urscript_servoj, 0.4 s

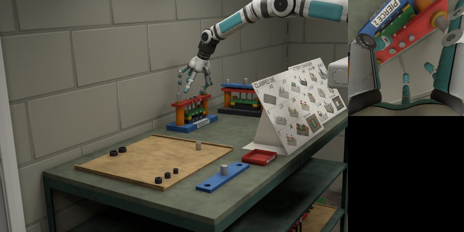R joints 9 71 43 6 41 -14, 893 -115 193, 43 1 -90, 90 1 43, 96, tips 0 -56 146, 112 -36 130, 33 45 147, -33 45 147, -111 -36 131. Torso joints 863. Base. Camera -250 1588 544, 58 -78 -23, -81 -59 -4
servoj([0.1599, 1.2336, 0.7532, 0.1132, 0.7166, -0.2366])
rq_move(100)
set_thumb([0.000, -0.056, 0.146])
set_index([0.112, -0.036, 0.130])
set_middle([0.033, 0.045, 0.147])
set_ring([-0.033, 0.045, 0.147])
set_little([-0.111, -0.036, 0.131])
set_torso([0.863])
set_base([0.000, 0.000, 0.0000])

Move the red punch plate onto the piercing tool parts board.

servoj([0.1618, 1.2757, 0.7226, 0.1141, 0.6982, -0.2396])
set_index([0.113, -0.036, 0.129])
set_middle([0.033, 0.046, 0.147])
set_ring([-0.033, 0.046, 0.147])
set_little([-0.113, -0.037, 0.128])
